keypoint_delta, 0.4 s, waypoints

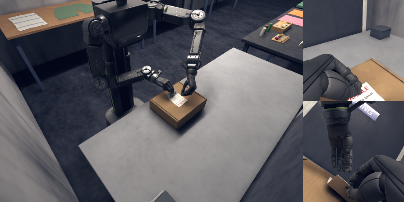R 130 685 749, 57 68 -45, 43 -72 -55, 0, tips 12 35 104, 19 44 105, 4 43 106, -9 36 47, -18 35 43. L 188 661 708, -55 79 -28, -45 0 89, 0, tips 12 -37 104, 18 -45 106, 3 -42 105, -11 -42 102, -23 -44 92. Base. Camera 796, 1 71 70, 100 -1 0

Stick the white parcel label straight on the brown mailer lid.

R499500499501500500501500500t500508497i500495498m500495498r500500500l500500500 L477536481500500499500499499t501496499i500504499m500501500r500500500l500501500 B500500500
